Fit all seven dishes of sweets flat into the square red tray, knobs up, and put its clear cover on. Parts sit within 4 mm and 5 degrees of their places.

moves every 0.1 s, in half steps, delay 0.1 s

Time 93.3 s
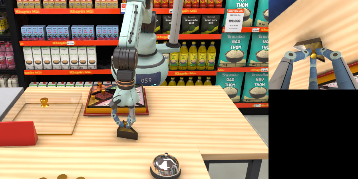C524 R493636482500600500445500584008t500488646i512507646m490505646e504532558

R500472500
R500450500
R500434500
R500424500
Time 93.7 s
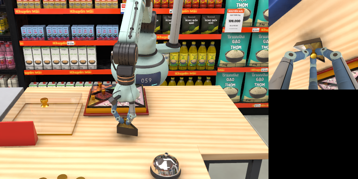C524 R493628482500600500445500584008t500488646i512507646m490505646e504527561

R500426503
R498442513500494500500
R495460528500488500500
R490474553500478500500
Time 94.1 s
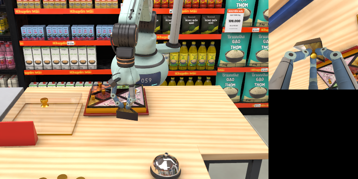C524 R493614485500600500443500582008t500488646i512507646m490505646e504519566

R484482580502468499500
R480488602500460500500
R479492616501454502500
R480496620501452502500
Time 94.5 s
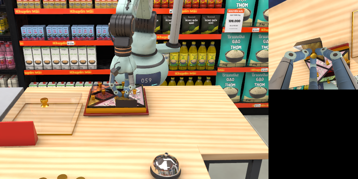C524 R489611503500600499424501565008t500488646i512507646m490505646e504504579

R478498622503452500500
R478500622503452500500
R477500620502452499500
R477498620500452500500
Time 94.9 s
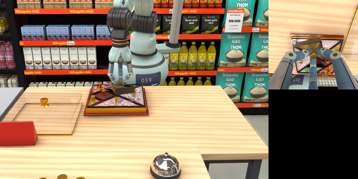C524 R484611532500600499404501529008t500488646i512507646m490505646e505492595

R478500619501452502500
R481506609503456500500
R483516591503464500500
R488532563501474502500
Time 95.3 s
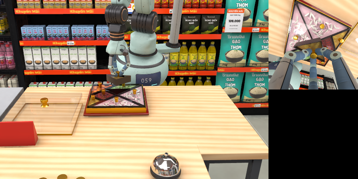C524 R480612554501600499400501500008t500488646i512507646m490505646e506486608

R493544538501484502500i484489489
R496550517503492500500
R497548505
R500528500
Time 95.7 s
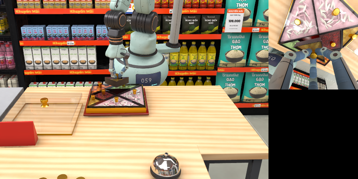C524 R478622561500600500401500489008t500488646i512507645m490505646e503488603

hold
R501500502t500511494i487491491m514492491
Rt500509496i489492494m512494494
hold
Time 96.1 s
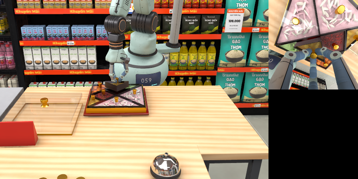C524 R479624561500600500401500489008t500488646i512507645m490506646e502489602

R500502497501502502500m512494493
R503504497503502503500
R502506499
R500508500
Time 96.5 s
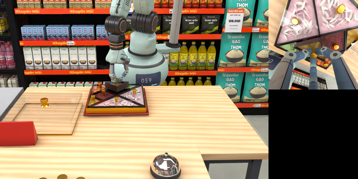C524 R479625561499600501400499490009t500488646i512507646m491506646e503490601

R500510500
R500512500
R500512500
R500512500t500510495i486492492m513492492
